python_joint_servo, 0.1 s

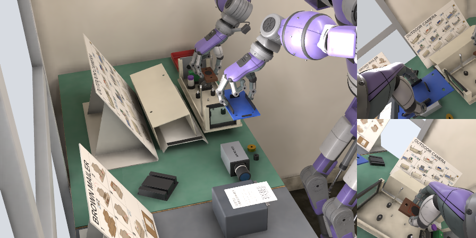R joints 106 42 -88 124 48 -86 84, 481 -85 119, 0 0 -100, 100 -1 0, 34, tips 15 24 125, 24 72 126, 6 72 125, -10 42 56. L joints 136 58 -113 129 61 -69 78, 470 171 161, 0 0 -100, -100 1 0, 59, tips 15 -10 124, 24 -85 126, 7 -85 125, -11 -43 56. Torso joints 461. Base. Camera 908 1471 959, -17 -83 -53, -97 24 -6
right.servo_j([1.858, 0.737, -1.535, 2.161, 0.843, -1.497, 1.457])
right.gripper.move(0.034)
right.move_thumb(0.015, 0.024, 0.125)
right.move_index(0.024, 0.072, 0.126)
right.move_middle(0.006, 0.072, 0.125)
right.move_ring(-0.010, 0.042, 0.056)
left.servo_j([2.367, 1.004, -1.965, 2.255, 1.068, -1.204, 1.365])
left.gripper.move(0.059)
left.move_thumb(0.015, -0.010, 0.124)
left.move_index(0.024, -0.085, 0.126)
left.move_middle(0.007, -0.085, 0.125)
left.move_ring(-0.011, -0.043, 0.056)
torso.move(0.461)
base.move(0.000, 0.000, 0.000)

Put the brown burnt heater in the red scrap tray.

right.servo_j([1.903, 0.900, -1.490, 2.214, 0.933, -1.461, 1.348])
right.gripper.move(0.019)
right.move_thumb(0.016, 0.035, 0.122)
right.move_index(0.023, 0.065, 0.125)
right.move_middle(0.006, 0.068, 0.124)
left.servo_j([2.370, 1.002, -1.963, 2.256, 1.070, -1.207, 1.366])
left.gripper.move(0.045)
left.move_thumb(0.015, -0.022, 0.123)
left.move_index(0.023, -0.080, 0.125)
left.move_middle(0.006, -0.078, 0.124)
